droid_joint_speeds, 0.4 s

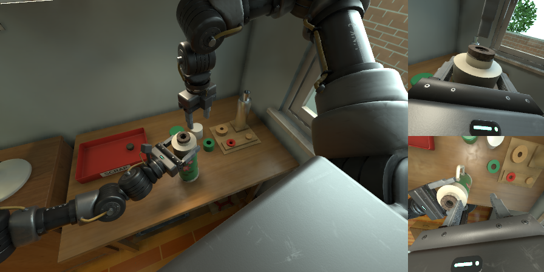R joints 123 34 -116 120 -70 19 -18, 461 -239 277, 1 0 -100, 21 -98 0, 62. L joints 64 12 -110 103 28 -12 -122, 449 -184 208, 26 -97 2, -97 -26 0, 83. Torso joints 748. Base. Camera 114 -41 660, 55 -35 -76, -54 -84 0

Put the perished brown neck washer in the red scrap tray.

[-0.09, -0.31, 0.16, 0.05, 0.04, -0.02, 1.67, 0.44, 0.00, 0.00, 0.00, 0.00, 0.00, 0.00, 0.00, 0.34, 0.000, 0.000, 0.000, 0.000]
